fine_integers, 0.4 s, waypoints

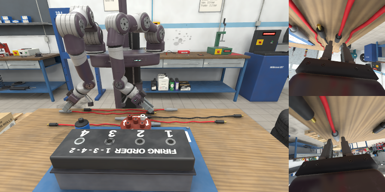R 241 -358 37, -13 -69 -71, 99 -17 -1, 29. L 321 123 38, 11 71 -70, -99 17 1, 29. Base. Camera 1010 9 425, -91 10 -41, 12 99 -1
24075,-35807,3747,19278,16355,-8064,2895,32093,12292,3784,-15750,18774,6801,2906,0,0,0

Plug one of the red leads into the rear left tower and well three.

24070,-35726,2022,19291,16376,-8019,2895,32051,12290,2078,-15835,18823,6749,2906,7,7,0
